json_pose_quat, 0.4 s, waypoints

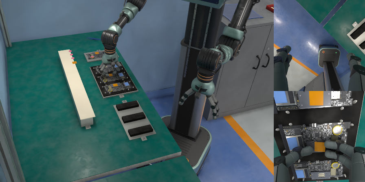R 288 -364 15, 0 0 -100, 76 -65 0, 23, tips 0 -22 130, 12 18 131, -12 19 130. L 514 215 202, 0 0 -100, 0 -100 0, 126, tips 0 75 145, 12 -74 147, -12 -74 147. Base. Camera 1459 432 1004, -70 -37 -61, -49 87 4
{"right": {"position": [0.288, -0.364, 0.015], "rotation": [0.001, -0.908, -0.418, -0.001], "gripper": 0.023, "thumb": [0.000, -0.022, 0.130], "index": [0.012, 0.018, 0.131], "middle": [-0.012, 0.019, 0.130]}, "left": {"position": [0.514, 0.215, 0.202], "rotation": [0.000, -1.000, 0.000, 0.001], "gripper": 0.126, "thumb": [0.000, 0.075, 0.145], "index": [0.012, -0.074, 0.147], "middle": [-0.012, -0.074, 0.147]}, "base": [0.000, 0.000, 0.000]}

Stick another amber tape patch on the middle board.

{"right": {"position": [0.295, -0.370, 0.016], "rotation": [-0.027, -0.908, -0.418, -0.013], "gripper": 0.024, "thumb": [0.000, -0.021, 0.130], "index": [0.012, 0.019, 0.131]}, "left": {"position": [0.514, 0.216, 0.202]}}
